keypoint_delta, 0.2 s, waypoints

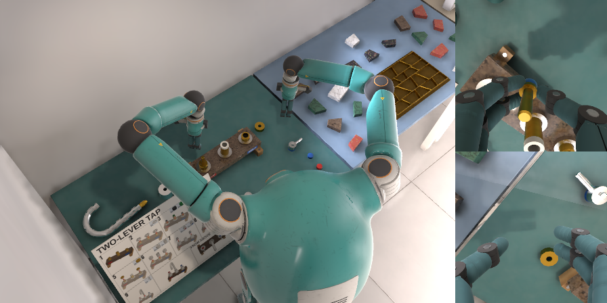R 238 1434 1096, 0 100 0, -10 0 -100, 53, tips 0 -35 145, 12 34 146, -12 35 147. L -100 1417 923, 0 100 0, 19 0 98, 11, tips 0 13 145, 12 -15 146, -12 -14 146. Base. Camera 1545, 1 85 53, 100 -1 0

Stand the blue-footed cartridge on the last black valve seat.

R500499500500499504499500495t500500500i500500500m500500500 L552488527499500490503500511t500489495i500508497m500509497 B500500500
